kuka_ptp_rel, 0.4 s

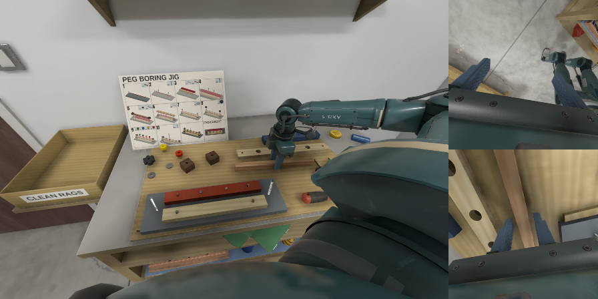R joints 76 90 -94 108 -96 74 -41, 347 -464 42, 0 0 -100, -87 49 0, 36. L joints 47 114 -32 108 111 -101 4, 271 514 289, 0 0 -100, 0 -100 0, 110. Torso joints 428. Base. Head -36 42. Camera 97 -49 502, 60 -44 -67, -59 -81 0

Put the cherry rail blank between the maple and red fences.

R: GRIP(0.0)
